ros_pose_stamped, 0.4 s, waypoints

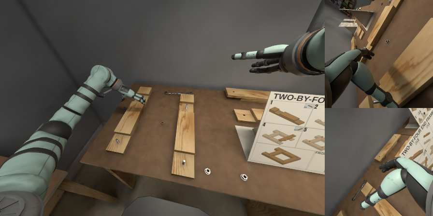R 472 -142 383, 69 60 -41, 45 -79 -42, 81, tips 13 -10 103, 18 89 104, 3 90 105. L 564 280 97, 20 -1 -98, 0 100 -1, 81, tips 12 28 92, 18 -106 93, 4 -106 94. Base. Camera 147 18 505, 69 15 -71, 19 -98 -3
right_pose: {position: {x: 0.4725, y: -0.1419, z: 0.3833}, orientation: {x: -0.832, y: -0.103, z: -0.451, w: 0.306}}
right_gripper: {position: 0.0806}
right_thumb: {thumb_x: 0.0126, thumb_y: -0.0103, thumb_z: 0.1033}
right_index: {index_x: 0.0178, index_y: 0.0890, index_z: 0.1043}
right_middle: {middle_x: 0.0034, middle_y: 0.0896, middle_z: 0.1053}
left_pose: {position: {x: 0.5637, y: 0.2803, z: 0.0968}, orientation: {x: -0.001, y: 0.995, z: -0.006, w: 0.099}}
left_gripper: {position: 0.0806}
left_thumb: {thumb_x: 0.0125, thumb_y: 0.0276, thumb_z: 0.0923}
left_index: {index_x: 0.0177, index_y: -0.1061, index_z: 0.0930}
left_middle: {middle_x: 0.0035, middle_y: -0.1064, middle_z: 0.0940}
base: {forward: 0.0000, left: 0.0000, turn_left: 0.000}

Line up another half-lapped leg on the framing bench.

right_pose: {position: {x: 0.4724, y: -0.1424, z: 0.3833}, orientation: {x: -0.832, y: -0.104, z: -0.451, w: 0.306}}
left_pose: {position: {x: 0.5654, y: 0.2970, z: 0.0742}, orientation: {x: -0.004, y: 0.996, z: -0.004, w: 0.089}}
left_thumb: {thumb_x: 0.0125, thumb_y: 0.0268, thumb_z: 0.0931}
left_index: {index_x: 0.0178, index_y: -0.1052, index_z: 0.0936}
left_middle: {middle_x: 0.0033, middle_y: -0.1057, middle_z: 0.0942}
base: {forward: 0.0002, left: 0.0004, turn_left: 0.000}
